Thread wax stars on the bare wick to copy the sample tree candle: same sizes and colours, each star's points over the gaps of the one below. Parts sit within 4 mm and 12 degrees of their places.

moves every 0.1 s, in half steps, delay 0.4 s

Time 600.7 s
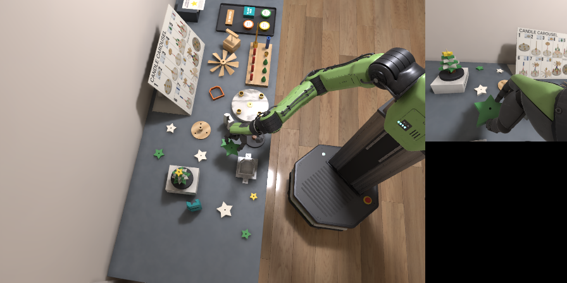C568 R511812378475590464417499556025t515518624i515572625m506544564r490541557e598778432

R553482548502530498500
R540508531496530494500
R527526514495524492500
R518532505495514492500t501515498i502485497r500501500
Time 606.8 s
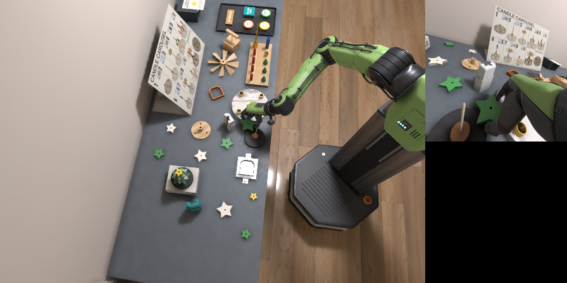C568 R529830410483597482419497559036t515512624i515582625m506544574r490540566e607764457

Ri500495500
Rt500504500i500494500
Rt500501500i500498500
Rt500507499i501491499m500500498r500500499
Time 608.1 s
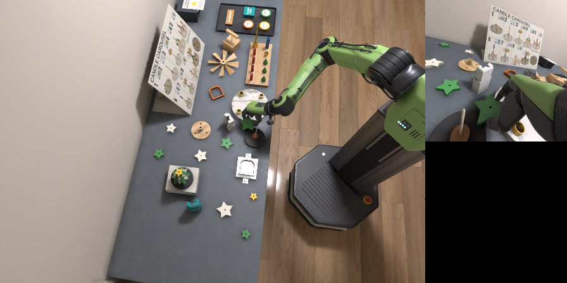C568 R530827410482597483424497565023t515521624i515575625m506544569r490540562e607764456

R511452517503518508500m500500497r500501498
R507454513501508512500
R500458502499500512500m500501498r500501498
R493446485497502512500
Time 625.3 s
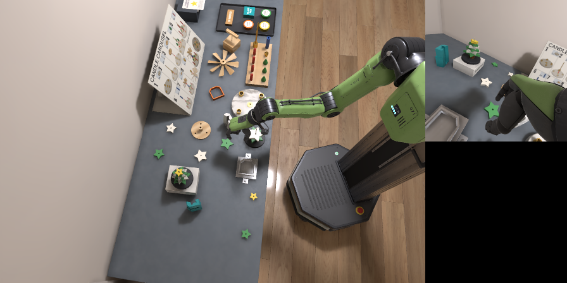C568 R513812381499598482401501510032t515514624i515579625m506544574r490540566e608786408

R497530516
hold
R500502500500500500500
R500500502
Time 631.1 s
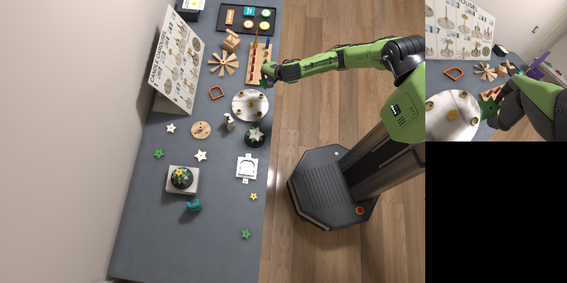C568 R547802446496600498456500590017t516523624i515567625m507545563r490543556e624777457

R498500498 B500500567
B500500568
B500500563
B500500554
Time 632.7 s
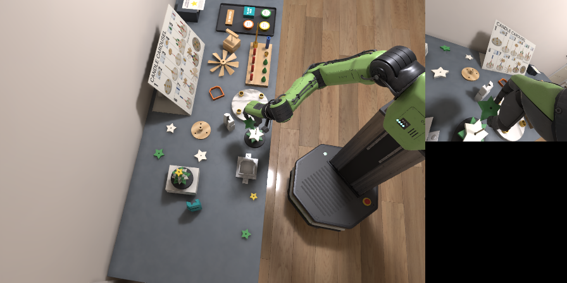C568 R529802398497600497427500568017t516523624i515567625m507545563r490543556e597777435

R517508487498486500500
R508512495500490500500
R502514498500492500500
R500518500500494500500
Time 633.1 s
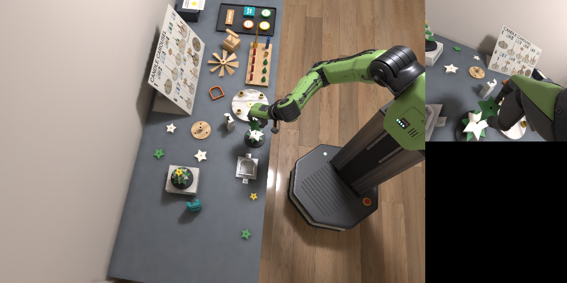C568 R535802396497600496419500558017t516523624i515567625m507545563r490543556e601777438

R500522500500492500500
R500530500500488500500
R500538500500486500500
R498544500500484500500
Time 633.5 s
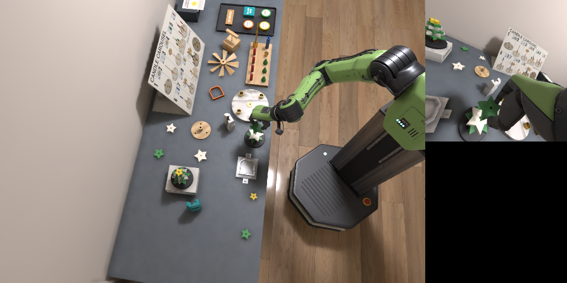C568 R536805395497600496414500552017t516523624i515567625m507545563r490543556e604777439

R498544500500484500500
R500536500500486500500
R500524498498490502500
R500512500
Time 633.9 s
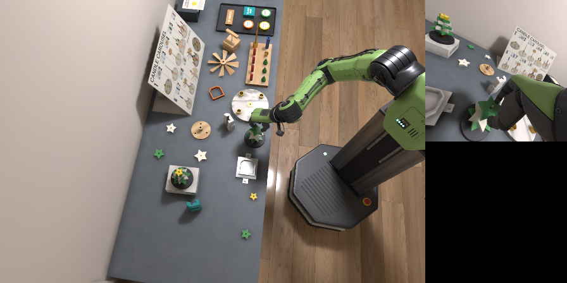C568 R536812395498600496410500544017t516523624i515567625m507545563r490543556e607778441

R500502500500498500500
hold
hold
hold
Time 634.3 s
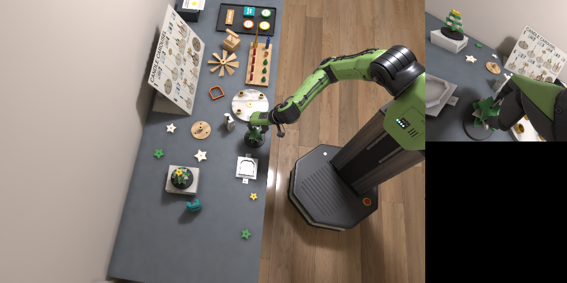C568 R536819395498600495407500536017t516524624i515567625m507545563r490543556e611778443

hold
hold
R500500498
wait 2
R500498498t501513497i502487497
R500496498500502500500t500505499i500496499
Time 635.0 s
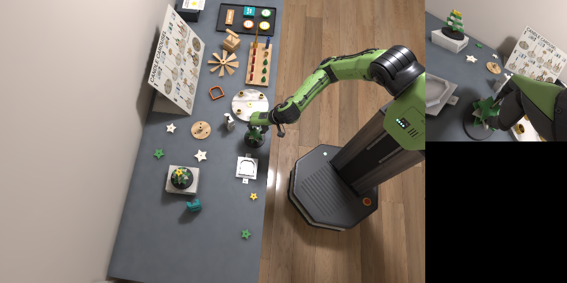C568 R536819395498600495406500535017t516523624i515567625m507545563r490543556e611778443

R500494498t500499500i500501500
R500490500500504500500t500498500i500502500
R500472500500510500500t500496500i500502500
R500452500500518500500t500496500i500503500
R502436502500528500500i500504500m500499505r500498504
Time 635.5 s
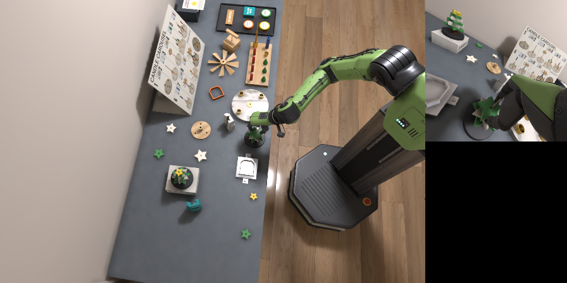C568 R536819395498600495407500536018t515523624i515568626m507545563r490543556e611778443

R501428508500532500500t500499500m500500506r500499505
R500440522502534502500m500500506r500499505
R497462538502536506500m500500506r500499506
R492488554503534508500r500499505
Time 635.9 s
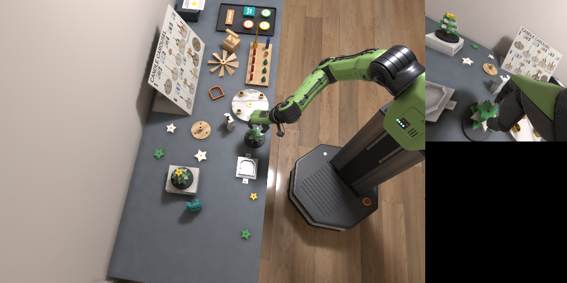C568 R536813394498600495410500543023t515520624i515571626m507545563r490543556e608778442

R483504563503532510500m500499504r500499504
R473516562503532512500
R468520558501530512500r500500501
R470518546501524510500
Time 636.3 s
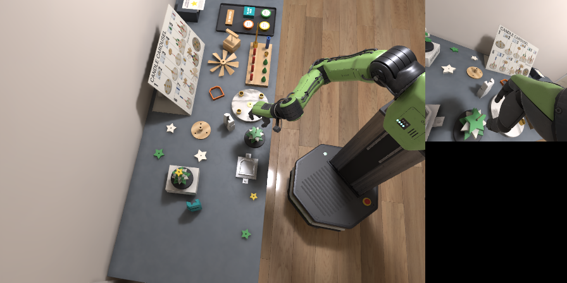C568 R536801399494600496423498564025t515519624i515574626m507544570r490541562e602775441

R475512532499516508500
R487504517500508504500
R495500508
hold
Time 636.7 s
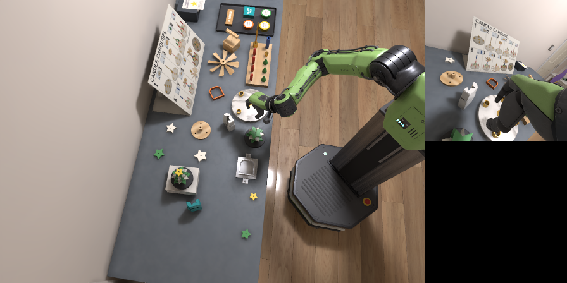C568 R530804411485599500441491580025t515519624i515574626m507543574r490540566e600770448

R500500500500500500500
hold
B507500503
B519500507
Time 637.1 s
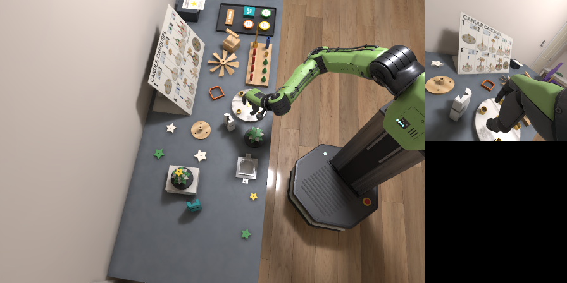C568 R527805416482598501447489584025t515519624i515574626m507543574r490540566e599769449

B533500512
R492502493 B545501516
B554501520
B560501520
B563501521
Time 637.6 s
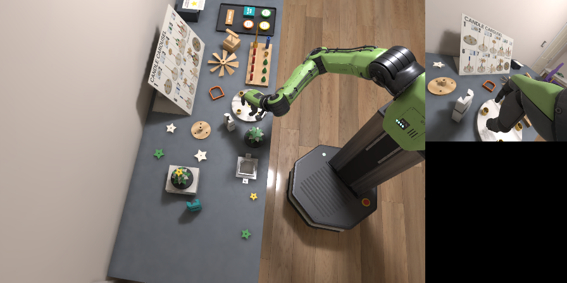C568 R524805414481598501447489584025t515519624i515574626m507543574r490540566e595769446

B562501521
B557501520
B549501517
B539501514
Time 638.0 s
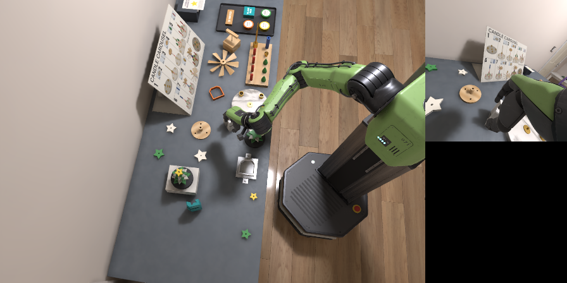C568 R504805392482598500442489581025t515519624i515574626m507543574r490540566e574769430

B526500508
B512500503
hold
hold
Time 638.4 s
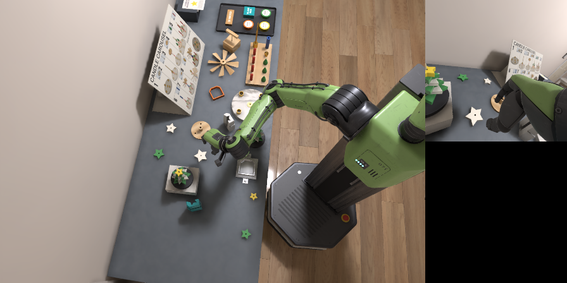C568 R482806368482598499438489577025t515519624i515574626m507543574r490540566e551769409

hold
hold
hold
hold
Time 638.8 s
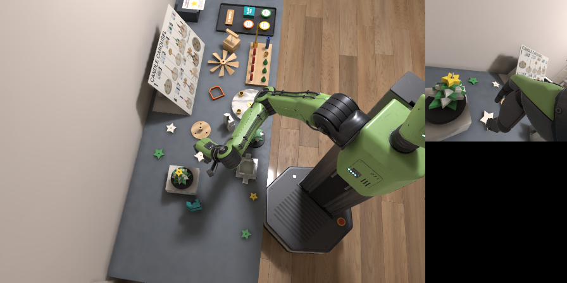C568 R477805361482598499436489576025t515519624i515574626m507543574r490540566e544769403

hold
R487504513500508504500
R470512524498516506500
R455520537497524508500
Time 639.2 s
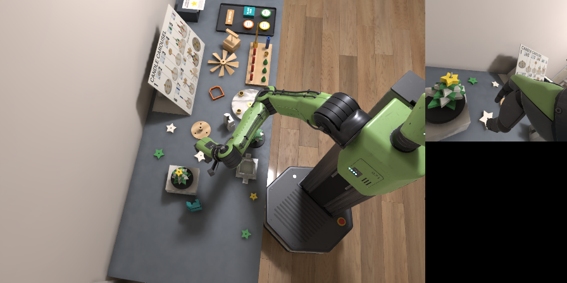C568 R477805361482598499436489576025t515519624i515574626m507543574r490540566e544769404

R444524548495530510500
R438528555495536512500
R437532559495538510500
R439532560495536510500
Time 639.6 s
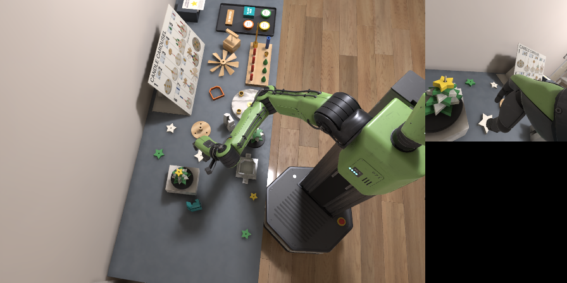C568 R474806364480598499441488580025t515519624i515574626m507543574r490540566e544768404

R439530562493536510500
R443524562493538510500
R447518562493538510500
R449510562493536512500
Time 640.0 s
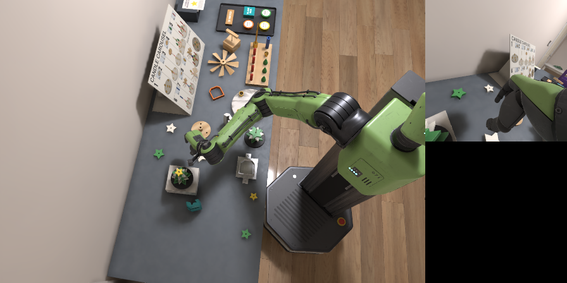C568 R461813375474596502464488592025t515519624i515574626m507543574r490540566e539768400

R453508563493536514500
R459512567493534515500
R463520569491528515500
R474528554493512512500
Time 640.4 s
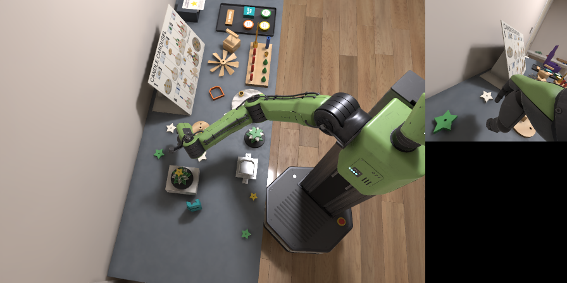C568 R449819388468595505491491599025t515519624i515574626m507543574r490540566e532767393

R487532533498498506500
R497522514500494502500
hold
hold
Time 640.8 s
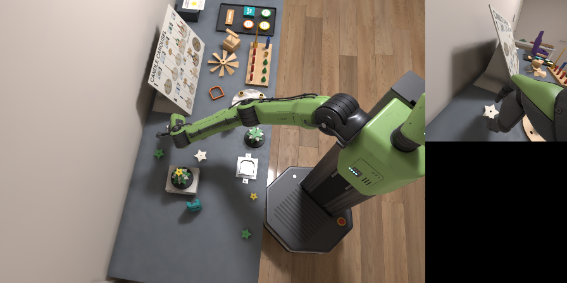C568 R439822402461592508515498599025t515519624i515574626m507543574r490540566e525763388

hold
R500506500500494500500t500501500i500498500
R500516500500488500500t500506499i500494499m500500499r500500499
R500524500500484502500t500501500i500499500m499500500r500500501
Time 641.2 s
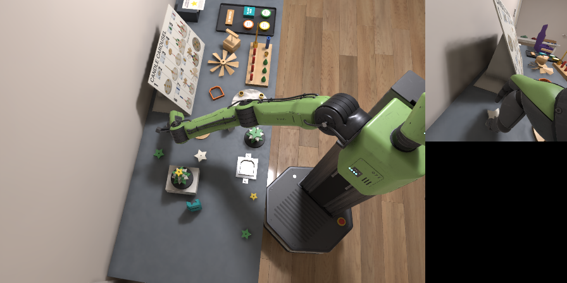C568 R437826406459591506514500599025t515519624i515574626m507543574r490540566e524762387

R498526498500482502500t500501500
R500524498500482500500r500500501
R500520500500486500500
R500514500500490500500
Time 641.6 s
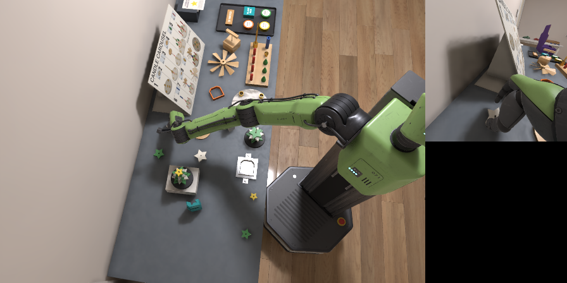C568 R437828406458591504510500600022t515520624i515572626m507543574r490540566e525763388

R500510500500492500500
hold
hold
hold
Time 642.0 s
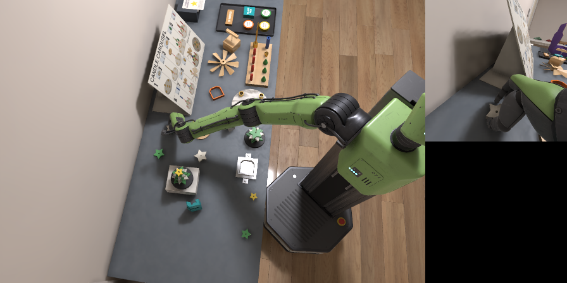C568 R437833406458591499498500600022t515521624i515573626m506543574r490540567e527765389

Rt500504500i500495500
Rt500505500i500494500
hold
Rt500504500i500493499
Rt499503500i500493499
